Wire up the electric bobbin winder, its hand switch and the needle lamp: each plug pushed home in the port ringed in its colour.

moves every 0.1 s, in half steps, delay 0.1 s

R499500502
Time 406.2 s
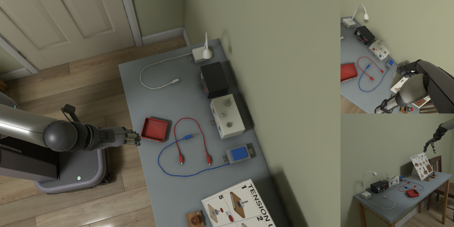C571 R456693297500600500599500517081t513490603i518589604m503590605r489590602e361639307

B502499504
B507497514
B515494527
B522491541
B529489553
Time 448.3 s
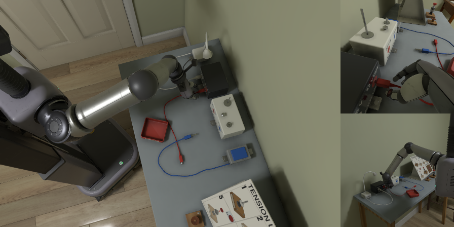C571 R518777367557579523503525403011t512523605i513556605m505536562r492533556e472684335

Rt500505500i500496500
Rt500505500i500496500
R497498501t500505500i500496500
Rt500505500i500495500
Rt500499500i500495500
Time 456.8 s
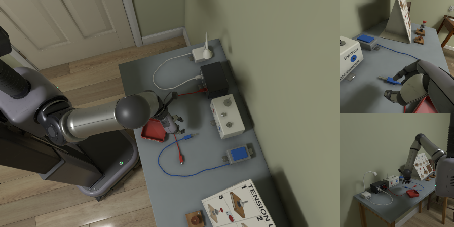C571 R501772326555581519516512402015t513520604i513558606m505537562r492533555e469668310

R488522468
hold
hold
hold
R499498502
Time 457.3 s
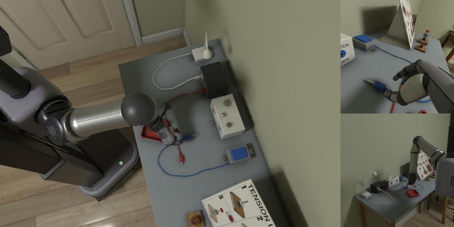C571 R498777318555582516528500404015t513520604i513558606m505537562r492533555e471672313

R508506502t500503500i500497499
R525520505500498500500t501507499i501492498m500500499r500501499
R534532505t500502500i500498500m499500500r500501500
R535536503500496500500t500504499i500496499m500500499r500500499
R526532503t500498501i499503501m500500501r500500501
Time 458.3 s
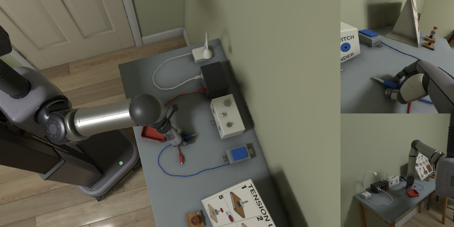C571 R505785319555582517529500404012t513522605i513556605m505537562r492534555e475680315

Rt500506500i500495500
hold
Ri501494500
Rt500505500i501494500
Rt500501499i500498499
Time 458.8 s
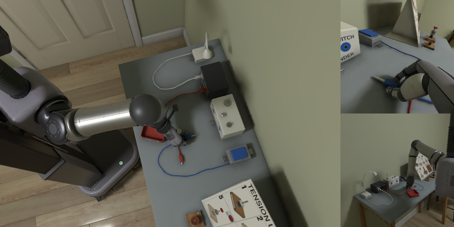C571 R505785319555582517529500404005t513527605i513551606m505537562r492534555e475680315

Rt500506498i500494498m500500499r500500499
Rt500510496i501491496m500500497r500500497
Rt501511497i502491497
Ri502490497m500500497r500500498
Rm500500497r500500498
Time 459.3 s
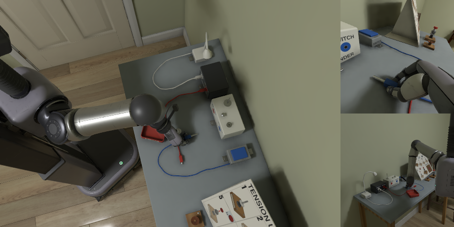C571 R505785319555582517529500404003t513528604i513550605m505537560r492534553e475680315

Rr500500498
Rm500500497r500500498
hold
Rm500500498r500500498
R499494502498502499500m500500498
R499470502500508500500
R504444505500516500500m500501498r500501498
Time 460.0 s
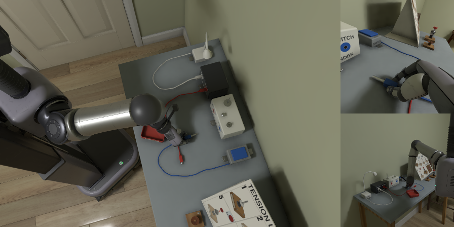C571 R505784319555582516528500404003t513528604i514550606m505537554r492534549e475679315

R528438507500518500500
R554448510499516502500
R576472512499510502500
R584492515499506502500t502510497r500501499
R575502514
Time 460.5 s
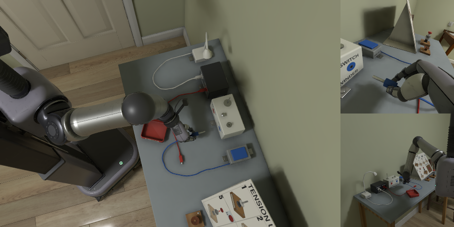C571 R514776320556582511519500402003t513528604i514550606m505538553r492535547e472673313

R559506513
R536502509
R518500505
hold
hold
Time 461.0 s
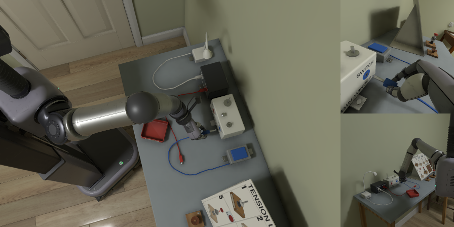C571 R524777322555583510518500402003t513528604i514550606m505538553r492536546e473676315

hold
R505500503501498503500
R510500506499496506500
R513500505499496506500
R513498505
R510498503
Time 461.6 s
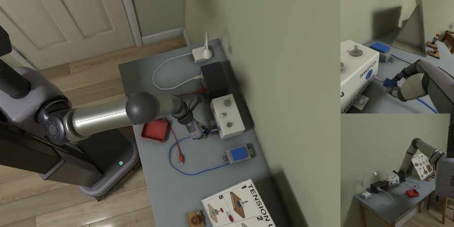C571 R526777322553584511520500402003t513528604i514550606m505538553r492536546e473676315

R509498505
R510498503
R511498504
hold
hold
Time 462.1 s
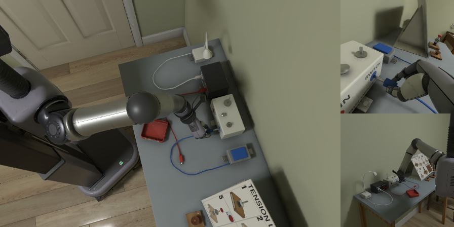C571 R528777323553584511520500402003t513528604i514550605m505538553r492536546e474677315

hold
R499498502
hold
hold
R499498502t503519493i503482492m500500501r500500501
R501498503t505530484i506470483r500500502
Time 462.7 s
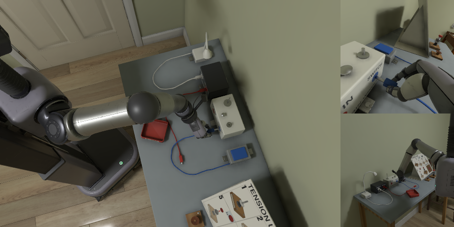C571 R529777323553584511520500402003t514528604i514550606m505538553r492536546e474677315

R504498505t505536479i505465476r500500501
R510498506m500500499
R513498505r500500499
R514498503t506535479
R516498504i508465477
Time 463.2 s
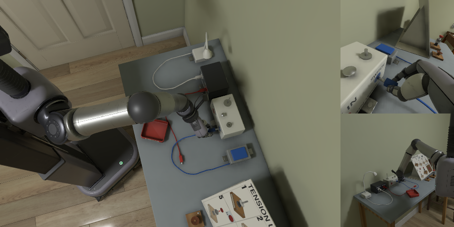C571 R530777324553584511520500402001t513530604i513550605m505538553r492536547e474678316

R518498505
R518498508500506500500
R517498510500512500500
R518498512501518498500
R522500514501520498500
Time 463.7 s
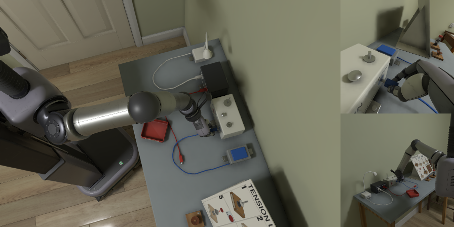C571 R532777324553585509516500401001t511530604i513550605m505538553r492536547e474679316

R523498515501520498500
R525498516500520500500
R523500515500514500500
R520498513
R516498511t512533480
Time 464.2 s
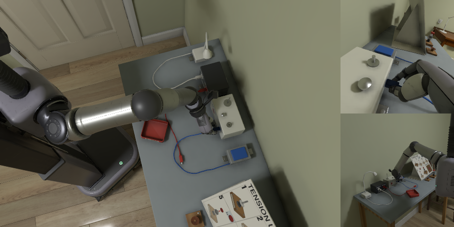C571 R535777325553585502503500400000t509532603i513551605m505538553r492536547e475683319

R516498509501500498500
hold
hold
R506500506501488498500t509532481
R497500501501480498500
R492500498501476498500
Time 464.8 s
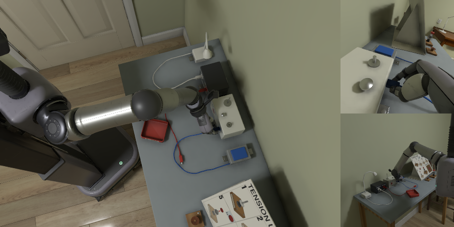C571 R535777325553584503506500400000t508532603i513551605m505538553r492536547e475682319

R488500498501478498500
hold
R491498500500492500500
hold
hold
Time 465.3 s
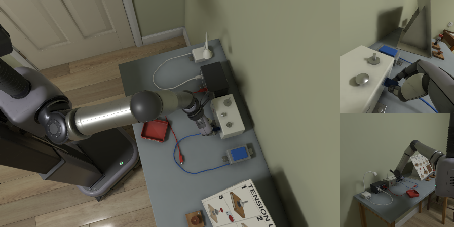C571 R535777325553584509516500401000t511532603i513551605m505538553r492536547e475680317

hold
Rt502519492i504479491
Rt499500500i500499500
Rt500499500i500502500
Rt500498500i500503500
Rt500497499i500503499
Rt501494500i500504500m500500502r500499502
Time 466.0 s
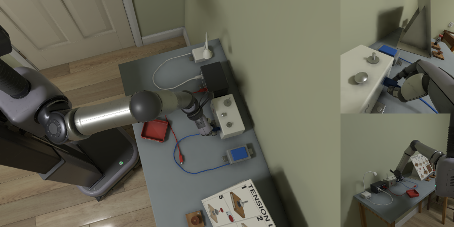C571 R534777325553584509516500401005t511529604i513555606m505538553r492536547e475680317

Ri500503500m500499505r500499504
Rt501496501i499500500m500500505r500499504
R494490499t501495501i500501500m500500505r500499505
R483478497m500500502r500499504
R467456493m500500502r500499504
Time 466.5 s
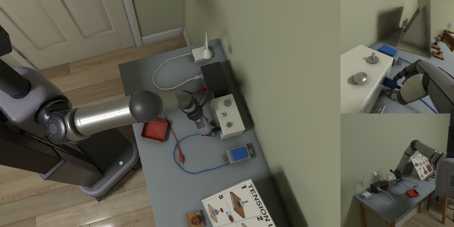C571 R534776325553584509516500401013t512522604i513558606m506537559r492534553e475680317

R450432488m500500502r500500502
R448430487
R462450490m500500502
hold
R494492499
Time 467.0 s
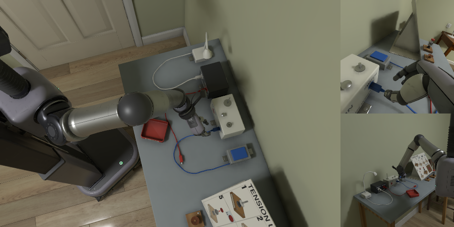C571 R526766323553584509516500401015t513520604i513559606m506537561r492534555e470670312

hold
hold
R483500493500522500500
R469502485500544500500
R461506480500562500500
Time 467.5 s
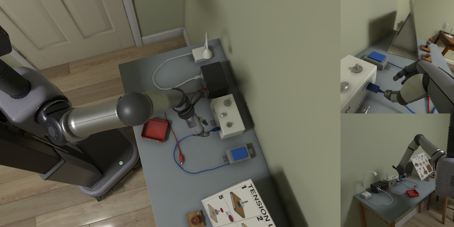C571 R525766322554584506511500401015t513520604i513559606m506537562r492534555e469669312

R455506477500568500500
R455506477500570500500
R454506476500570500500
R455506477500570500500
R455506477500570500500
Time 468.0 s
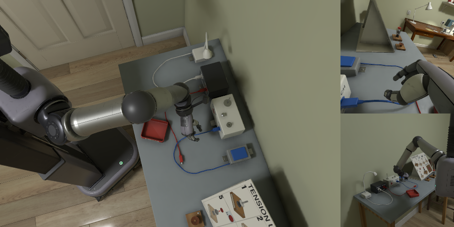C571 R515767316550584479460501408015t513520604i513559606m506537562r492534555e472673314

R456508476500570500500
R455510475500570500500
R450516470498570499500
R445524467497570498500
R437538460495564497500
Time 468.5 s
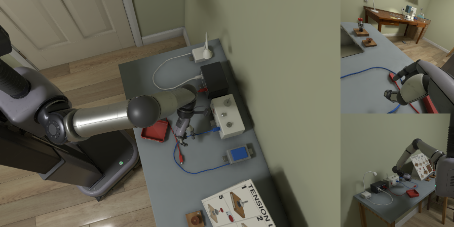C571 R506769311536584459424501435015t513520604i513559606m506537562r492534555e474677313

R437546460493554496500
R452538471495536497500
R472520484
hold
hold
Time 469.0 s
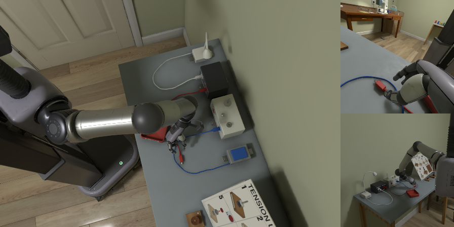C571 R497777304523582448408501460015t513520604i513559606m506537562r492534555e476683309

hold
hold
R505514487500518500500t500502500i500497500
R510530474500534500500t500507499i500493499m500499499r500500499
R512538466500540500500t500502500i500497500m500499500r500500501
R512536470500534500500t500506499i500494499r500500499
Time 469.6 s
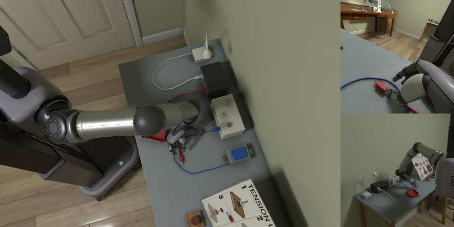C571 R497779302517582445405500470009t513524604i513554605m506537561r492534555e477685308

R507530479500522500500t500499500i500502500r500500501
R502524488t500502500i500497500
R498516495t500502501i500497501
Ri500496500
Rt500504500i501494500
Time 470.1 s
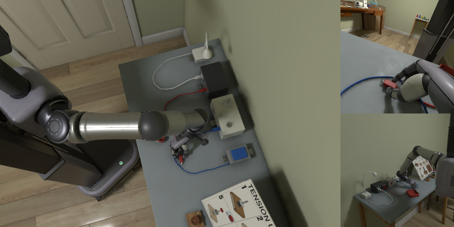C571 R498785298510582444402500482005t513526605i513551606m506536562r492534556e478692307

Rt500502500
Rt500505498i501494498r500500499
Rt500510497i501491496m500500498r500500497
Rt501511496i502490496m500500497
Rt501511497r500500497
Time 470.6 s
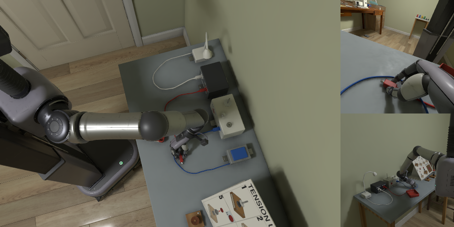C571 R498785298510582444402500482002t513527604i513548605m506536560r492534554e478693307

Rm500500497
Rr500500498
Rm500500497r500500498
hold
Rm500500497r500500498
hold
R502482505500496500500t502510497r500501498
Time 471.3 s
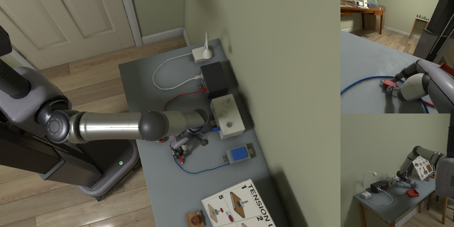C571 R498785298510582444402500482002t513528604i514549606m506536554r492534549e478693307

R504452514500486500500m500501499
R509424525500470500500
R513410539500454500500
R519414552498442499500m500501499r500501499
R522426563498434499500
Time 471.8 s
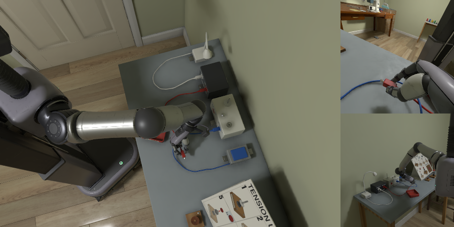C571 R501772304522582447408500461003t513528604i514549605m506538553r492535548e476682308

R527442570498428499500
R530458574500426500500
R532472578500424500500e482468552
R534484579500424500500
R535494581498424499500
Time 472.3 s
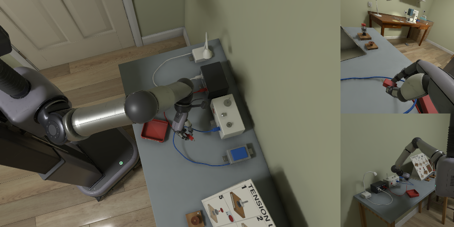C571 R509764319546582465439500421003t513528604i514549605m506538553r492536547e472674317

R536504580498424499500
R535516577500424500500
R534530574500424500500
R532542566500426500500
R532550557500432500500
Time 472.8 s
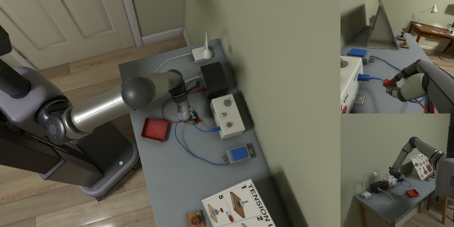C571 R516767333557582490482500402003t513528604i514549606m506538553r492536547e471673325

R535548545500444500500
R538544530500458500500
R533532519501472498500
R520518509
hold
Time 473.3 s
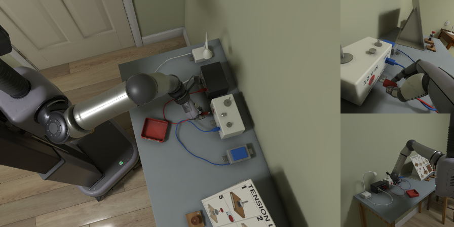C571 R524776342557582509516499401003t513528604i514549605m506538553r492536547e472679330

hold
hold
R505498503499498506500t503511497
R511498504499496511500
R515498506499496511500
R513496505
